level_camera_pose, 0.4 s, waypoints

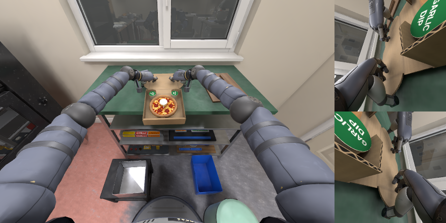R 75 430 694, 7 83 55, -90 -18 38, 30, tips 17 16 107, 16 78 107, 6 44 74, -10 40 66, -22 39 60. L -127 430 690, -8 83 55, -88 19 -43, 29, tips 17 -16 107, 16 -77 107, 6 -44 75, -10 -40 66, -22 -39 59. Base. Head 0 46. Camera 443, 0 72 70, 100 0 0
R519607423507583555410482538030t500500500i500500500m500500500r500500500l500500500 L468608423492583555412519457029t500500500i500500500m500500500r500500500l500500500 B500500500 E500500

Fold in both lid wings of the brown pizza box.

R519608423529578556408506539028t499499497i500499500 L468609423470578554410495457028t499500499i500499500l500501500 B500500501
